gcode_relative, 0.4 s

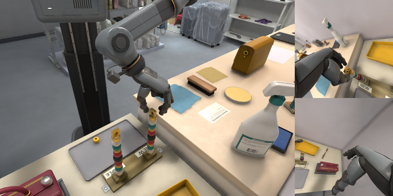R 549 -130 551, 0 0 -100, 100 0 0, 96, tips 17 -13 122, 29 106 123, 6 107 125, -18 107 121. L 580 232 243, -1 1 -100, -24 -97 0, 29, tips 17 -24 123, 26 -70 124, 6 -69 124, -13 -40 67. Base. Camera 977 97 606, -76 22 -61, 24 97 4

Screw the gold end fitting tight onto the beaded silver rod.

T2 G91 G1 X1.0 Y-0.2 Z-0.2 A-0.6 B0.0 C-1.4 S18.3
T2 M100 (thumb) -0.7 -6.3 0.1
T2 M100 (index) -0.5 5.9 0.0
T2 M100 (middle) 0.0 6.0 0.1
